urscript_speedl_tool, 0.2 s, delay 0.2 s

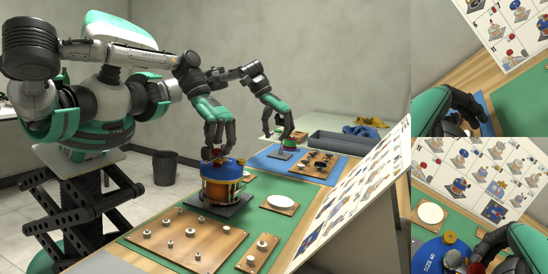R 41 214 707, 0 100 1, 76 1 -65, 15, tips 10 32 123, 24 62 124, 6 64 125, -10 40 62, -21 40 56. L 235 224 932, 0 100 0, -89 0 45, 29, tips 15 -24 124, 24 -69 125, 6 -69 125, -10 -40 66, -22 -40 59. Base. Camera 356, 1 25 97, 100 -5 0

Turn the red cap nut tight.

speedl(in_tool([0.002, 0.003, 0.000, 0.00, 0.01, 1.22]), a=5) # right
rq_move(254) # right
set_thumb([0.005, 0.001, -0.003]) # right
set_index([0.000, -0.005, -0.003]) # right
set_middle([0.000, 0.000, 0.000]) # right
set_ring([0.000, 0.002, -0.008]) # right
set_little([-0.001, 0.002, -0.006]) # right
speedl(in_tool([0.000, 0.000, 0.000, 0.00, 0.00, 0.00]), a=5) # left
rq_move(177) # left
set_thumb([0.000, 0.000, 0.000]) # left
set_index([0.000, 0.000, 0.000]) # left
set_middle([0.000, 0.000, 0.000]) # left
set_ring([0.000, 0.000, 0.000]) # left
set_little([0.000, 0.000, 0.000]) # left
set_base([0.000, 0.000, 0.00])
